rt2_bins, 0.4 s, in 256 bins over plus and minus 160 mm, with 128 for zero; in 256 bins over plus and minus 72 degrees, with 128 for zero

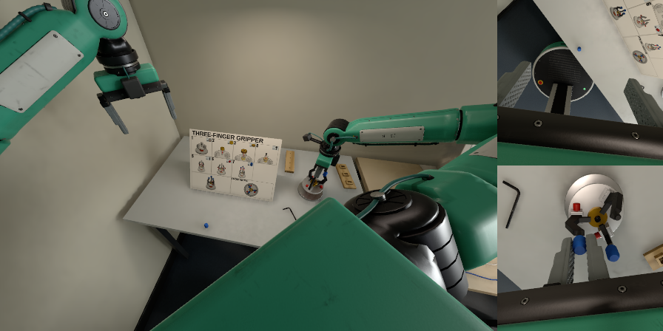R 329 -546 170, 0 0 -100, 41 -91 0, 15. L 579 -51 469, 0 0 -100, 0 -100 0, 110. Base. Camera 121 -48 706, 56 -38 -73, -57 -82 0

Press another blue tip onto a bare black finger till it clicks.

0 128 129 126 128 128 128 255 128 128 128 128 128 128 0 128 128 128
